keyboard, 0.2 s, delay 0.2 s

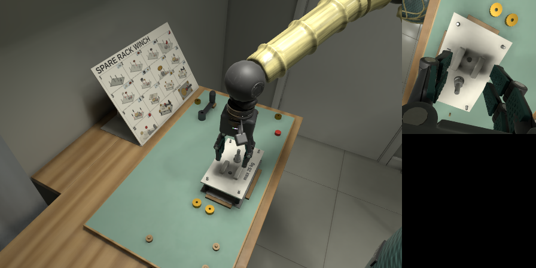R 100 553 505, 0 100 0, -95 0 32, 60. Camera 701, 1 69 72, 100 -2 0

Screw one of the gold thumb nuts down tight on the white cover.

> a12 f9 s21 q17 x2
